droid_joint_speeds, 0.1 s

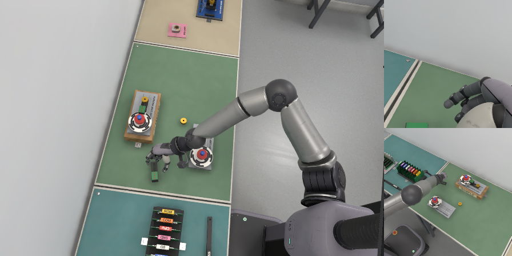R joints 131 37 19 103 35 8 -42, 577 -148 928, 10 49 -87, 98 -21 0, 32, tips 13 9 105, 13 70 106, 6 37 62, -8 33 55. Torso joints 766. Base. Camera 475 132 1894, 1 -43 -90, -98 -20 9

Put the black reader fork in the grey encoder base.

[-0.20, -0.05, -0.05, -0.50, -0.27, -0.86, -0.21, 0.60, 0.000, 0.000, 0.000, 0.000, 0.000, 0.000, 0.000, 0.000, 0.000, 0.000, 0.000, 0.000, 0.000, 0.000, 0.000, 0.00]
